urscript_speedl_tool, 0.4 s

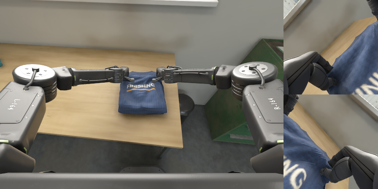R 107 562 534, -4 98 22, -16 -22 96, 3, tips 24 25 104, 18 43 106, 4 37 105, -10 35 100, -23 40 92. L -96 562 537, 2 98 22, -13 22 -97, 6, tips 7 -23 104, 18 -41 105, 3 -41 107, -11 -41 104, -23 -40 92. Base. Head 0 54. Camera 1428, 0 82 58, 100 0 0

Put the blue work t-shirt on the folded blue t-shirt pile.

speedl(in_tool([-0.001, -0.002, 0.003, -0.25, 0.01, 0.00]), a=5) # right
rq_move(255) # right
set_thumb([0.000, 0.000, 0.000]) # right
set_index([0.000, 0.000, 0.000]) # right
set_middle([0.000, 0.000, 0.000]) # right
set_ring([0.000, 0.000, 0.000]) # right
set_little([0.000, 0.000, 0.000]) # right
speedl(in_tool([0.002, 0.001, 0.002, 0.25, 0.00, 0.00]), a=5) # left
rq_move(255) # left
set_thumb([0.000, 0.000, 0.000]) # left
set_index([0.000, 0.000, 0.000]) # left
set_middle([0.000, 0.000, 0.000]) # left
set_ring([0.000, 0.000, 0.000]) # left
set_little([0.000, 0.000, 0.000]) # left
set_base([0.000, 0.000, 0.000])
set_head([0.00, 0.00])
